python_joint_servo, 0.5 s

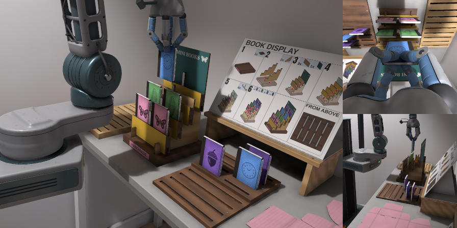R joints -15 -4 -16 104 9 86 -44, 483 119 354, 10 2 -99, 59 80 8, 11, tips 0 -16 156, 16 0 156, 0 15 157, -15 0 156. Torso joints 592. Base. Camera 2 -690 492, 50 79 -36, 86 -51 8
arm.servo_j([-0.268, -0.064, -0.281, 1.810, 0.165, 1.506, -0.767])
arm.gripper.move(0.011)
arm.move_thumb(0.000, -0.016, 0.156)
arm.move_index(0.016, 0.000, 0.156)
arm.move_middle(0.000, 0.015, 0.157)
arm.move_ring(-0.015, 0.000, 0.156)
torso.move(0.592)
base.move(0.000, 0.000, 0.000)

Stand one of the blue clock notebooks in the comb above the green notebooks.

arm.servo_j([-0.347, -0.063, -0.157, 1.852, 0.097, 1.355, -0.612])
arm.gripper.move(0.001)
arm.move_thumb(0.000, -0.006, 0.151)
arm.move_index(0.000, 0.000, 0.147)
arm.move_middle(0.000, -0.002, 0.148)
arm.move_ring(-0.002, 0.000, 0.149)
